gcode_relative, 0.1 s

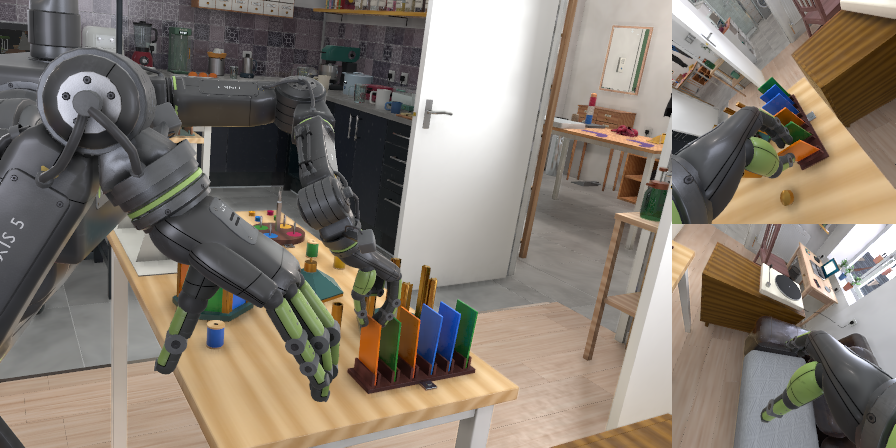R 331 -458 1102, 0 0 -100, 100 0 0, 96, tips 15 -12 123, 21 106 124, 4 106 125, -13 107 122, -28 104 102. L 502 45 918, -1 1 -100, -90 -44 0, 14, tips 15 -33 124, 23 -62 125, 6 -61 125, -10 -40 66, -21 -39 60. Base. Camera 360 -902 1356, 7 96 -29, 99 -4 10

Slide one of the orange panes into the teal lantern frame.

T2 G91 G1 X0.8 Y0.4 Z-1.0 A0.0 B0.0 C0.0 S5.5
